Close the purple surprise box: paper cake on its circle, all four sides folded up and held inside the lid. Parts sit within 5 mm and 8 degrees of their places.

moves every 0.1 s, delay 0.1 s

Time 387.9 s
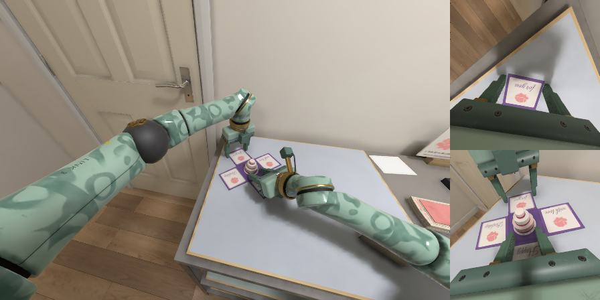C543 R527603335460557572587499548042e609582255 L512607361498600503588500548075e458551312

hold
hold
hold
L500503500500500500496
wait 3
R500502500 L500502499
R500504500 L500500499
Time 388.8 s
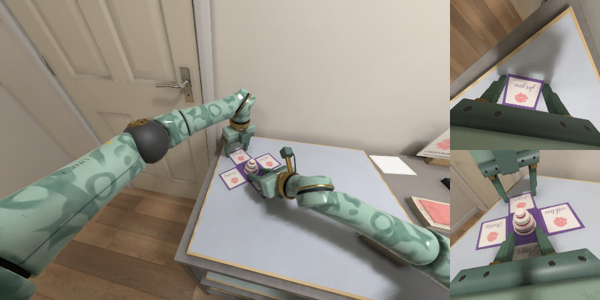C543 R527603335460557572587499548042e609582255 L512607361498600503588500548074e458551312

L500499500
L500498500
L500495500
L500493499
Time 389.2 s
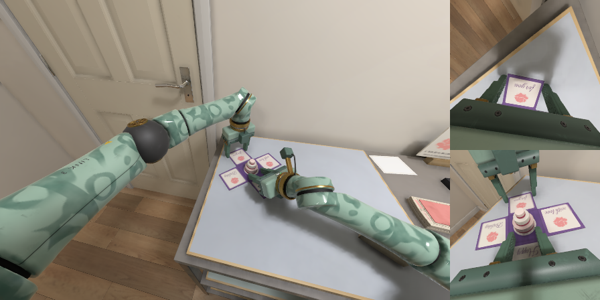C543 R527603335460556573587499548042e609582255 L512607361498600503588500548074e458551312

L501491498
L501490497
L502488495
L503486494
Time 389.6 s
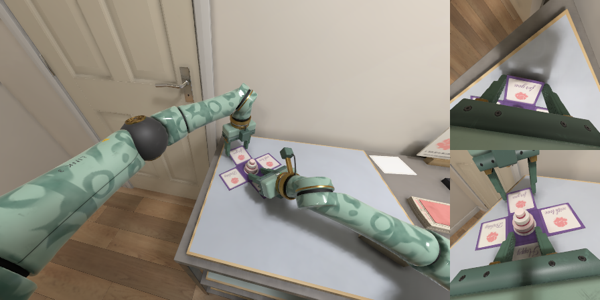C543 R527603335460556573587499548042e609582255 L512604360498600503588501548074e458549312

L505486492501500500500
L505488491501500500496
hold
hold
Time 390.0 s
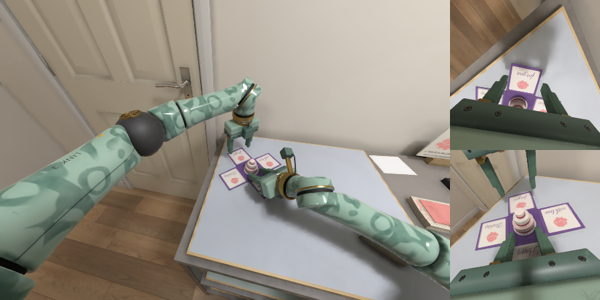C543 R527604335460556573587499548042e609582255 L514598357498600505588500548066e456546313

L500500499
hold
hold
R500500500500500500500 L500500500500500500497
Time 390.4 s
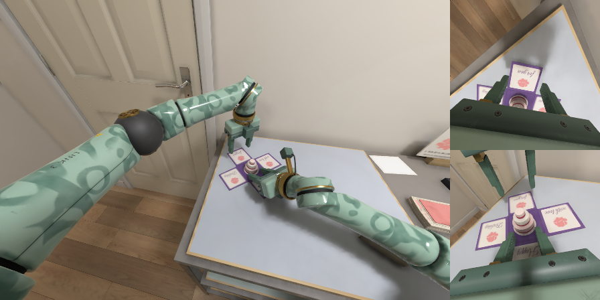C543 R527604335460556573587499548042e609582255 L514598357498600504588500548066e456546313

hold
hold
hold
hold
R500502500 L500499499500500500523
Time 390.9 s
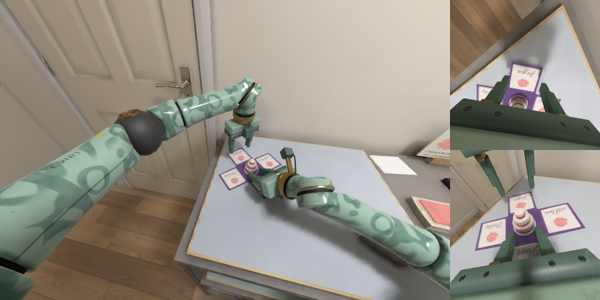C543 R527603335460556573587499548042e609582255 L514598357498600504588500548063e456546312

R500504500499500499500
hold
hold
hold
hold
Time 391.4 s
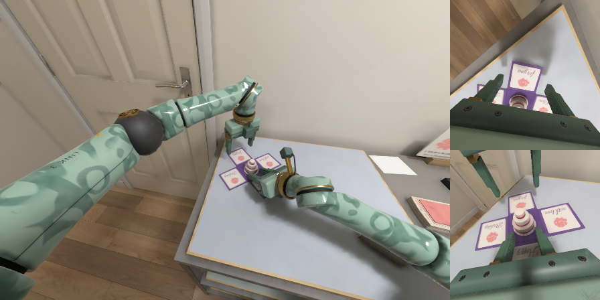C543 R527604335460556573587499549042e609582255 L514598357498600504588500548086e456546313

L497499504
L495500509500500500496
L495504510499500500500
L496508509
L497507505
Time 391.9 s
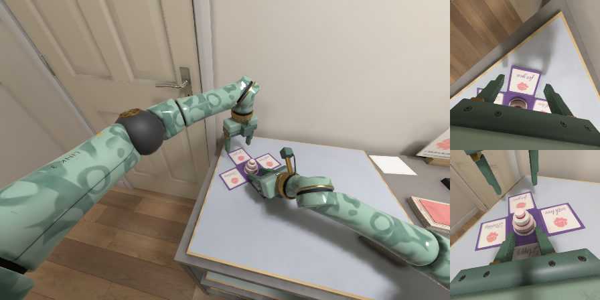C543 R527604335460556573587499549042e609582255 L512599360498600503588501548082e458546312

hold
hold
hold
hold
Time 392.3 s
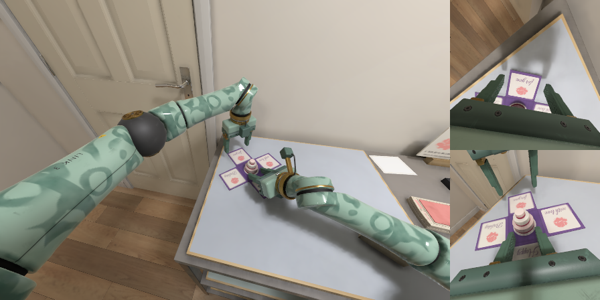C543 R527604335460556573587499549042e609582255 L512600361498600503588500548082e458547312

hold
hold
L500500501
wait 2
L500499500
hold
L500501500
R501502499 L499510500500499500500
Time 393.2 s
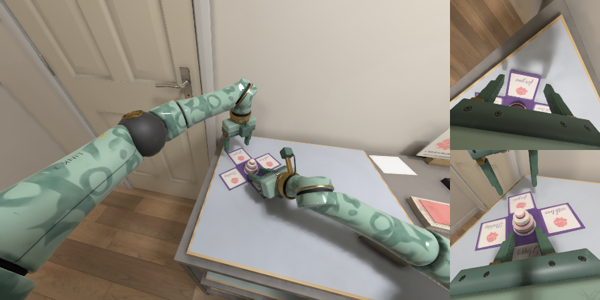C543 R527604335460556573587499549042e609582255 L512600361498600503588500548082e458547312

R501500499499499499500 L499519500500498499500
R500499500 L499520500
L500515500
L500508500
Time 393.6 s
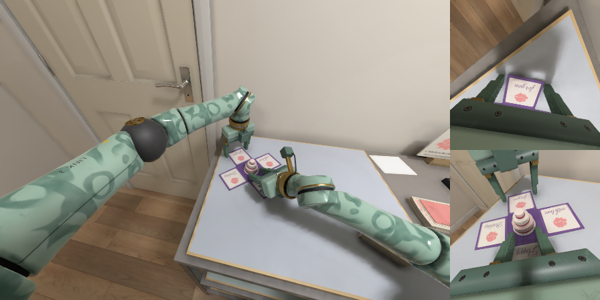C543 R527603335460557572587499549042e609581255 L512607361498600503587500550082e458551312

hold
L500505499500500500496
hold
L500505500500500499496
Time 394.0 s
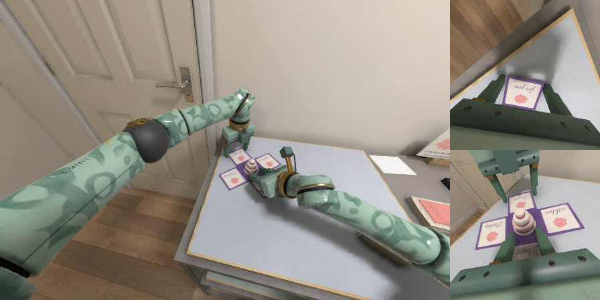C543 R527603335460557572587499549042e609581256 L511607361498600503587500550078e458551312

hold
L501505500500500500496
hold
L501505500501500500496
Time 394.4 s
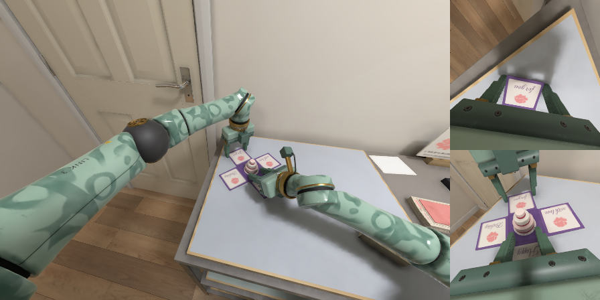C543 R527603335460557572587499549042e609581256 L512607361498600503587500550074e459551312

hold
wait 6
R500501501
hold
hold
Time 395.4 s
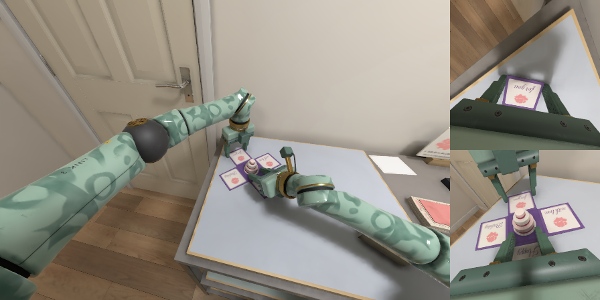C543 R527603336460557572587499549042e609581256 L511607361498600503587500550073e458551312

hold
R500503500 L500502500
R500505500 L500500500
L500499500
L500497500
L501495499
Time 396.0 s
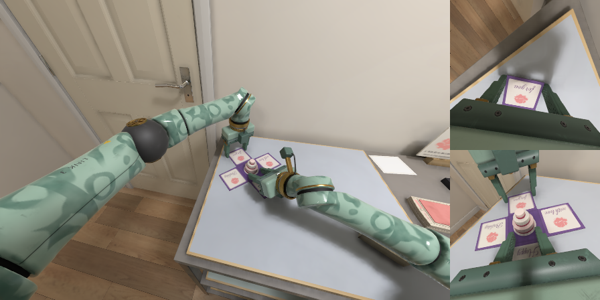C543 R527604335460556572587499549042e609581255 L511607361498600503587500550073e458551312

L501494499
L501492498
L501489497
L502487496
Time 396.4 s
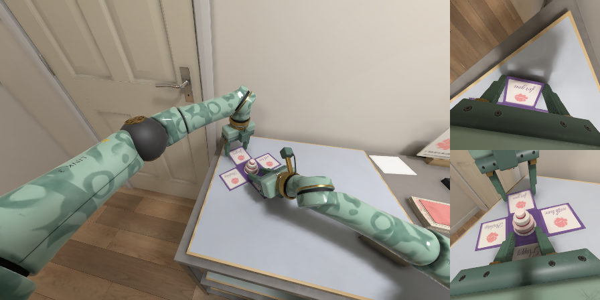C543 R527604335460556572587499549042e609581255 L512604361498600504587500550073e457549312

L504487494
L505487492
L506487490
L507489488500500500500
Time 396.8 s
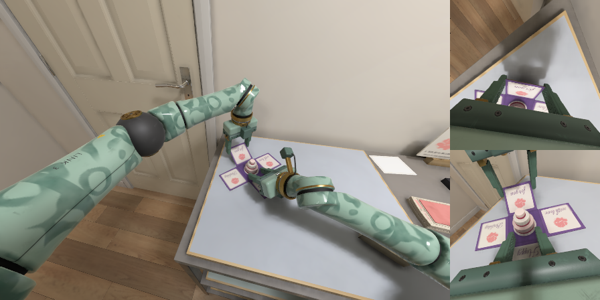C543 R527604335460556572587499549042e609581255 L513600359497600504587500550074e457547312

L507491488
L508493487500500500500
L508495486
L506498489
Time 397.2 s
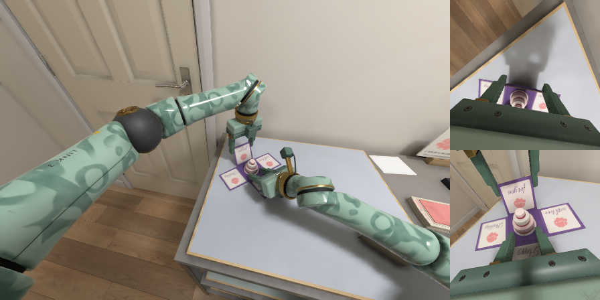C543 R527604335460556572587499549042e609581255 L516595354497600504587500550074e456545313

L504499493500500500500
L502500496
L501500498500500500512
hold
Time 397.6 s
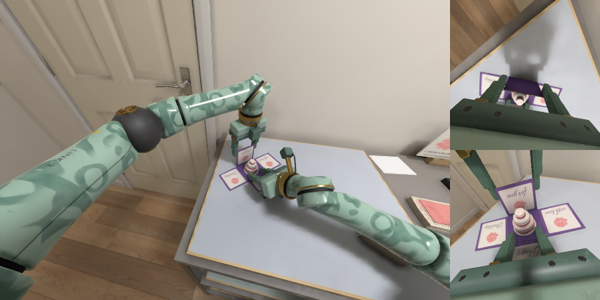C543 R527604335460556572587499549042e609581255 L518595350497600505587500550074e456545313

hold
hold
hold
hold
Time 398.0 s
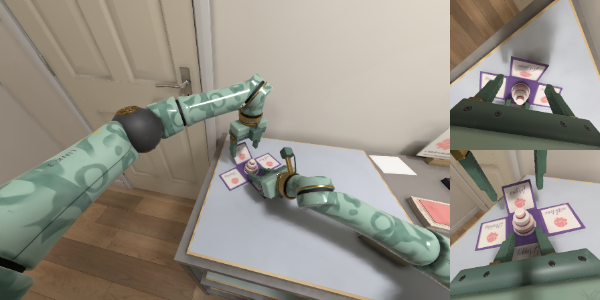C543 R527604335460556572587499549042e609581255 L518595350497600505587500550086e456545313

L498493498500504500500
L497486495500508500496
L495486492499513500500
L493490490499516501500
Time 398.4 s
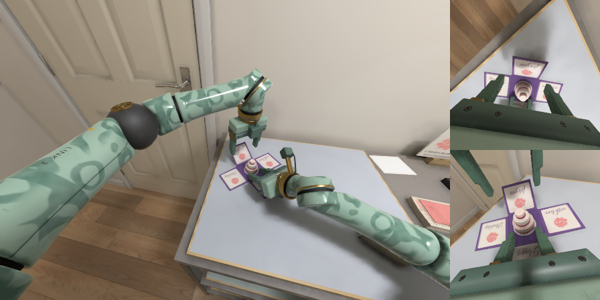C543 R527604335460556572587499549042e609581255 L517591349498600505590500543082e454543313

L492493489499518501500
L492495488499519501500
L492497487498519501500
L492499487498518500500
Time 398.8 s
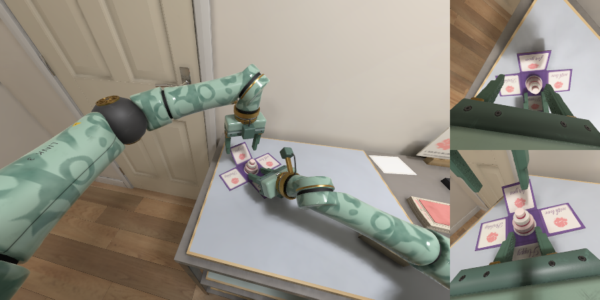C543 R527604335460556572587499549042e609581255 L513588343498600504599502513082e447540314

L491500487498518500500e486502501
L491500487499518501500e488502501
L492500487499518501500
L492501488498519501500
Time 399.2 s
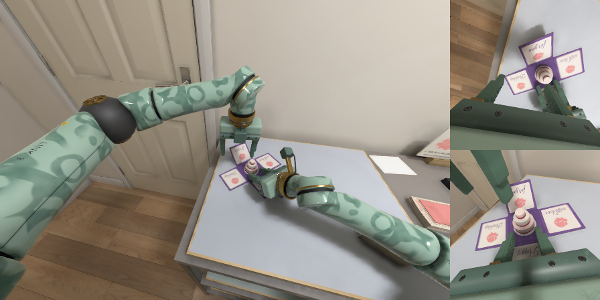C543 R527603335460556572587499549042e609581255 L509588337498600503599502486082e441540314

L492502489498519500500
L492504489499518500500
L493506490499518501500
L494507491498518501500
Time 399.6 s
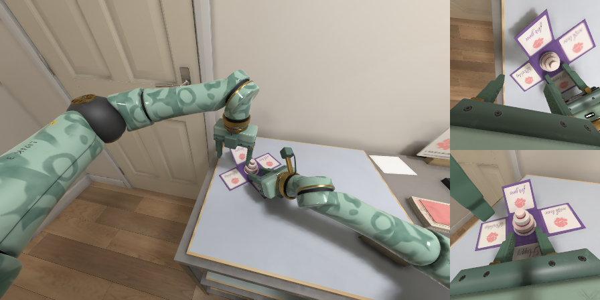C543 R527603335460556572587499549042e609581255 L506590332498600502591502459082e437540314

R501505500 L495508491498518501500
L495509492499519500500
L495511494499519500500
L496512495499518501500
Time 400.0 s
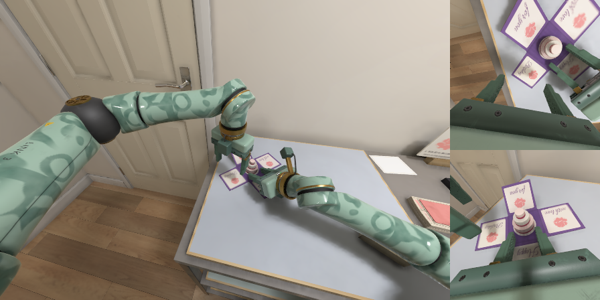C543 R527603335460556572587499549042e609581255 L504594329498600500576502435082e434540314

L497513495499518501500
L497514495499518501500
L497514496498517500500
L497512497498515500500
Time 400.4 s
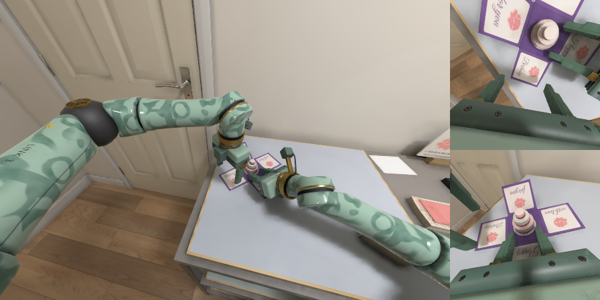C543 R527603335460556572587499549042e609581255 L503600327497600499556501417082e433542314

L498507498499509500500
hold
hold
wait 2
R501502500 L500509500
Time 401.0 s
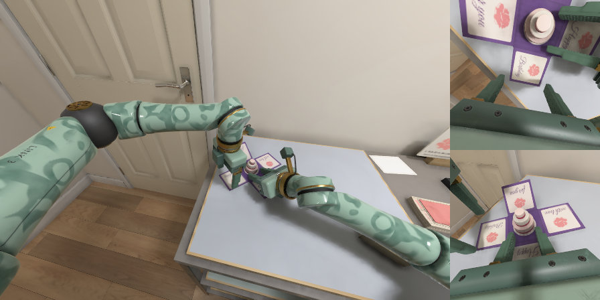C543 R527603335460556572587499549042e609581255 L502601326497600498550500413082e432543314

R501500499499499499500 L501517499
L501518498500499499500
L500514498
L499507499
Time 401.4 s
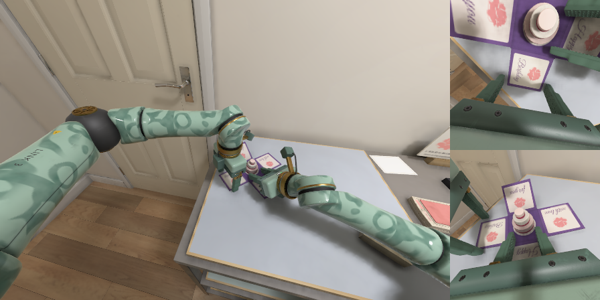C543 R527603335459557572586499550042e610581255 L502607326498600498550499414082e432547313

hold
L499506500499500501496
hold
L499506499499500501496
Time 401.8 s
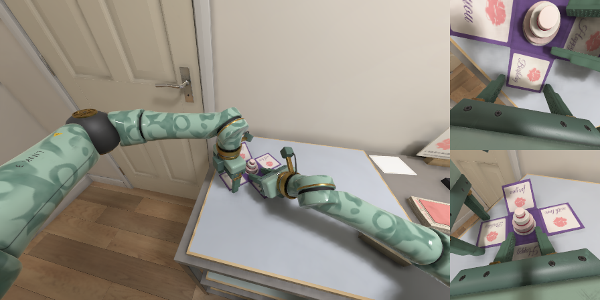C543 R528603335459557572587499550042e610581256 L502607326498600498550499414078e432547314

R500500501
L499506499500501501496
hold
hold
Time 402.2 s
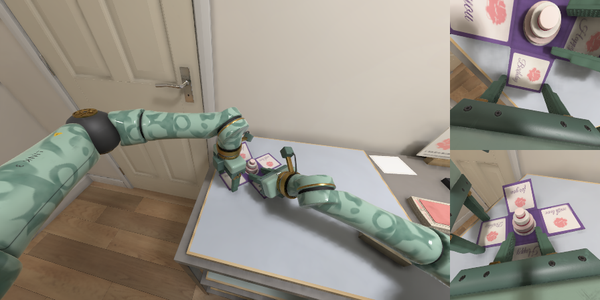C543 R528603335459557572587499550042e610581256 L502607326498600498550499413074e432547314

hold
L499506499499500501496
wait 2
R500503500 L499503499500500501500
R500505500 L499500500
L499499500
L499498500
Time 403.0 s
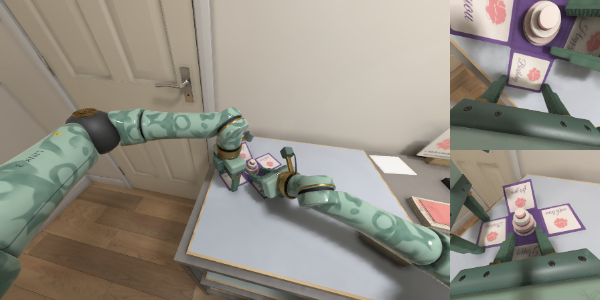C543 R527603335459556572587499550042e610581255 L502607326498600498550499413074e432546314

R500505500 L499496500
L500494500
L501491501
L502489501
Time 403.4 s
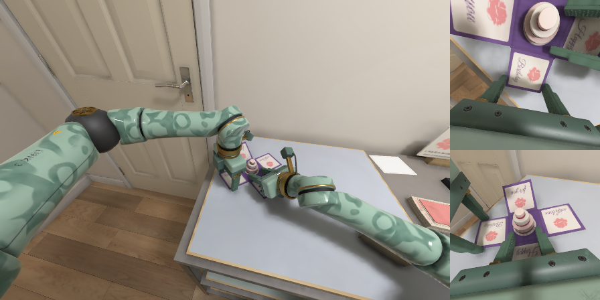C543 R528603335459556572587499550042e610581255 L502606326497600498550500413074e433545314

L503487502
L505487503
L507487505
L508488506
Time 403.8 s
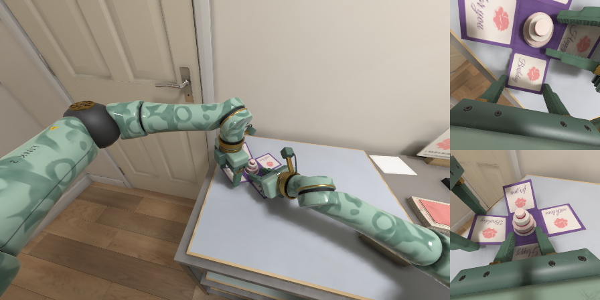C543 R528603335459556572587499550042e610581255 L504601327497600498550500413074e434542314

L510490506
L510491507
L511493507
L511495507
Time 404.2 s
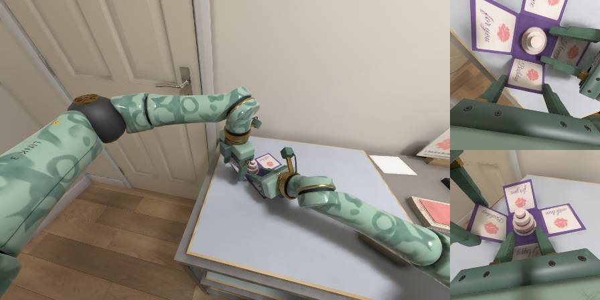C543 R528603335459556572587499550042e610581255 L508596329497600498550500413074e438539314

L509497506
L507499505
hold
L501500502500500500512
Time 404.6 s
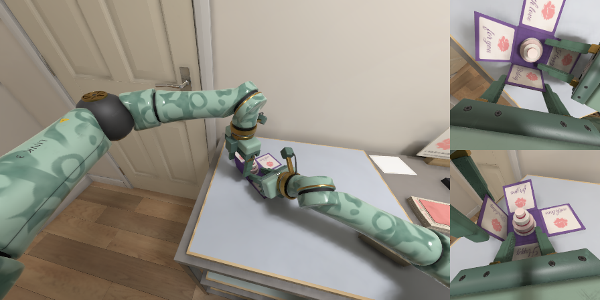C543 R528603335459556572587499550042e610581255 L512595332497600498550500413074e443538314

hold
hold
hold
hold
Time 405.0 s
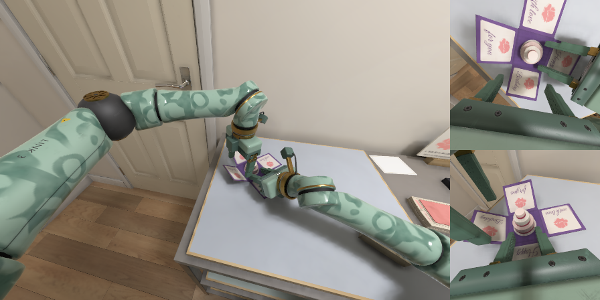C543 R527603335459556572586499550042e610581255 L512595332497600498550500413086e443538314

hold
L501497501502500496496
L502494502504501492500e486508500
L502496502505503488496
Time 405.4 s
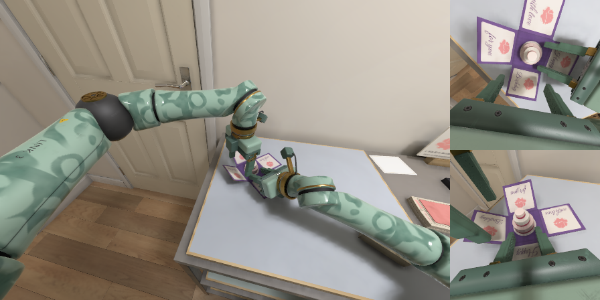C543 R528604335459556572587499550042e610581255 L512593333503600501549499413082e440539314

R501503499 L503501503506504486500
R503496496 L503504503507503485496
R505489492498502500500 L504504503507503484500
R507486489495507501500 L503504503507503484496
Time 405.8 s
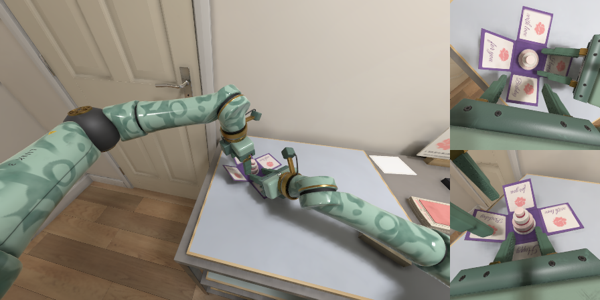C543 R528603334459557572587499550042e610580254 L513595333522597509545498411074e432545313

R509490486492512502500 L503504502507503484500
R510493487490515502500 L503504502507504484496
R509494489490516503540 L503504502507504484500
R508492494490515503500 L502504503507503484496
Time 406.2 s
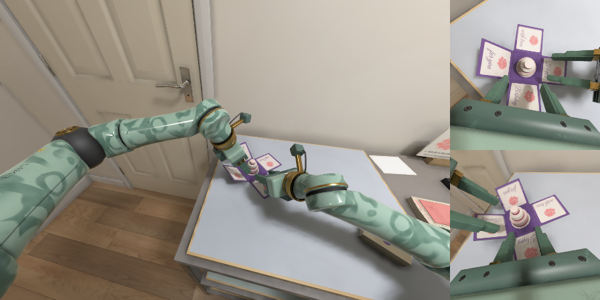C543 R532599329470564571594507533042e611579255 L515596335545588517540497408066e421555310

R508491499489515503500 L502503502507503484500
R507490504489515503500 L502503502507504484496
R506489508490515502500 L502503502507504484500
R506490510490516502500 L502503502507503484496
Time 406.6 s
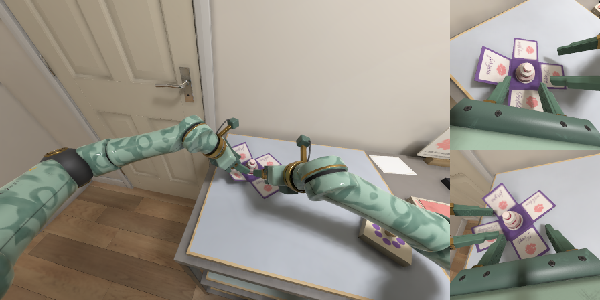C543 R536594330484574565599516507082e607575263 L516598336567571523534498406058e410568303

R506492511489516503500 L502502501506503485500
R506494512489515503500 L501501500504502490496
R506496513490515503500
R507498514490515502500 L500500500500500500496
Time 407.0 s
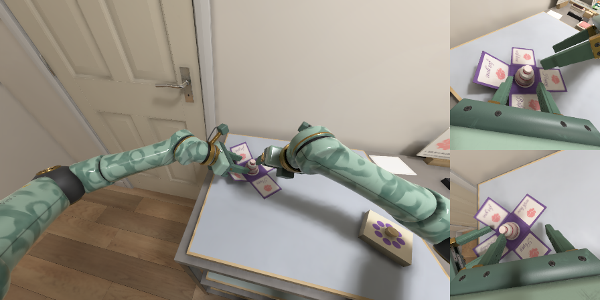C543 R538591335494583555596519481082e602569271 L517598336577558525531499405050e407574298

R507500514490515502500
R507501514490515503500 L500500500500500500496
R507501514490515503500 L500500499
R507501515490515503500
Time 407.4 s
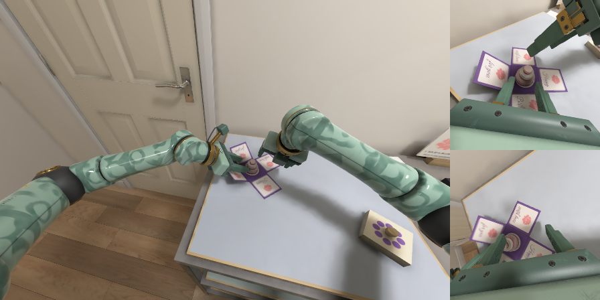C543 R541592341501591542589518457082e596563276 L517599337577559525531499405042e407573298

R506501515490515503500
R506502513490515503500
R506503512490515503500
R505506511491515502500
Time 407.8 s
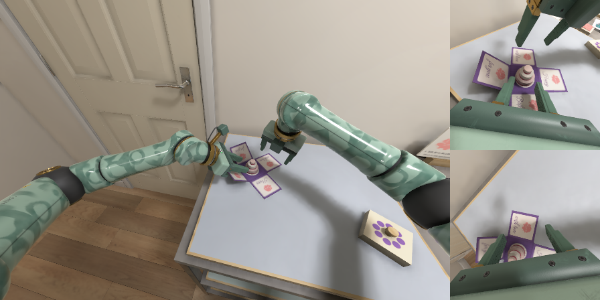C543 R544593347504596528578515439082e591559280 L517599337577559525531499405042e407573298

R505508511491515502500
R504509510490515503500
R504510508490515503500
R503512506491514503500
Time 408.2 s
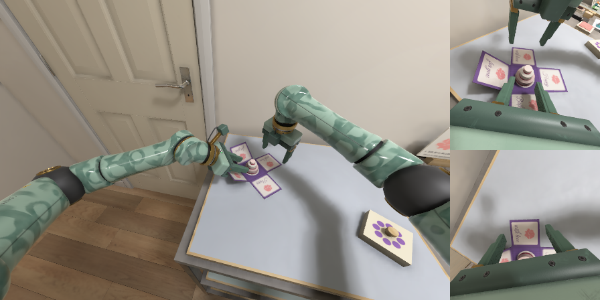C543 R546597352505599510559505419082e581555285 L517599337577559525531499405042e407573298

R503511506493512502500
R502506503496507501500
hold
hold
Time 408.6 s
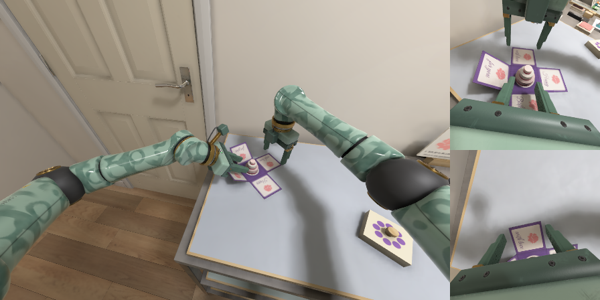C543 R547600353503600502549500413082e576554287 L517599337577559525531499405042e407573298

R500500500
hold
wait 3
R500499499
hold
